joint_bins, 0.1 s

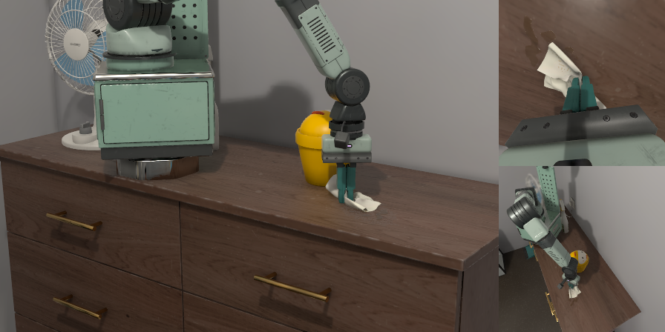R joints -35 66 26 95 126 -32 104, 308 372 14, 4 0 -100, -15 -99 -1, 6. Camera 1851 2 511, -96 11 -27, 12 99 -1

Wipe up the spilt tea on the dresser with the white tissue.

133 130 130 123 129 125 121 4
